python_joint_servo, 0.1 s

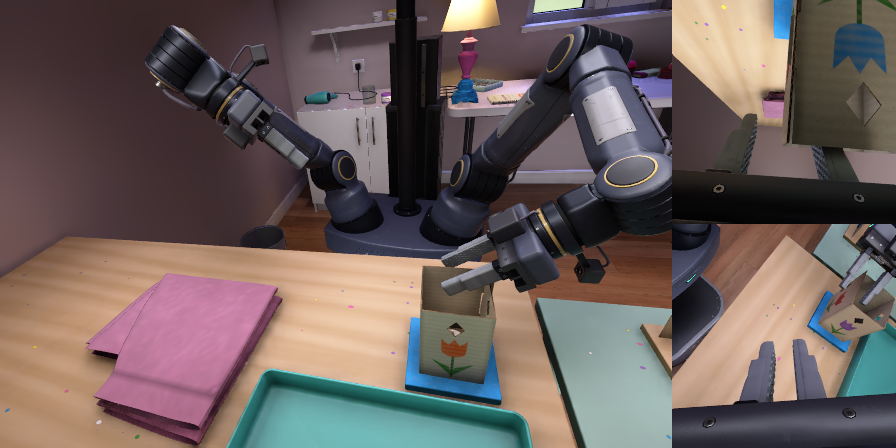R joints 17 31 58 60 -3 97 -103, 454 -73 269, -17 65 -74, 68 62 40, 15. L joints 16 24 7 80 33 78 79, 516 182 134, 11 -81 -58, 99 14 0, 45. Torso joints 279. Base. Camera 900 202 463, -76 -38 -53, -38 92 -12
right.servo_j([0.296, 0.544, 1.010, 1.044, -0.054, 1.700, -1.803])
right.gripper.move(0.015)
left.servo_j([0.281, 0.412, 0.122, 1.395, 0.578, 1.361, 1.385])
left.gripper.move(0.045)
torso.move(0.279)
base.move(0.000, 0.000, 0.000)

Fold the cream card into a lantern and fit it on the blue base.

left.servo_j([0.293, 0.408, 0.118, 1.377, 0.577, 1.387, 1.384])
